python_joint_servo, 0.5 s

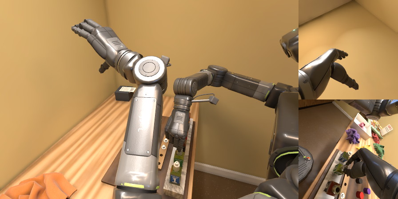R joints 106 7 -82 96 108 -63 -19, 365 149 143, 0 -1 -100, -29 96 -1, 3, tips 15 34 125, 16 59 126, 7 45 65, -10 42 57, -22 41 52. L joints 103 59 -54 113 20 -56 60, 604 275 487, 94 0 -34, -34 0 -94, 96, tips 15 12 123, 21 -106 124, 4 -106 125, -13 -107 122, -28 -104 102. Torso joints 172. Camera 199 528 574, 55 -68 -49, -78 -62 -2
right.servo_j([1.846, 0.130, -1.430, 1.684, 1.880, -1.101, -0.337])
right.gripper.move(0.003)
right.move_thumb(0.015, 0.034, 0.125)
right.move_index(0.016, 0.059, 0.126)
right.move_middle(0.007, 0.045, 0.065)
right.move_ring(-0.010, 0.042, 0.057)
right.move_little(-0.022, 0.041, 0.052)
left.servo_j([1.805, 1.021, -0.951, 1.971, 0.346, -0.985, 1.049])
left.gripper.move(0.096)
left.move_thumb(0.015, 0.012, 0.123)
left.move_index(0.021, -0.106, 0.124)
left.move_middle(0.004, -0.106, 0.125)
left.move_ring(-0.013, -0.107, 0.122)
left.move_little(-0.028, -0.104, 0.102)
torso.move(0.172)

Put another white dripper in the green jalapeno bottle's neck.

right.servo_j([1.845, 0.130, -1.432, 1.685, 1.879, -1.101, -0.337])
right.gripper.move(0.013)
right.move_thumb(0.015, 0.027, 0.124)
right.move_index(0.015, 0.067, 0.125)
right.move_middle(0.007, 0.043, 0.068)
right.move_ring(-0.010, 0.042, 0.060)
right.move_little(-0.022, 0.040, 0.055)
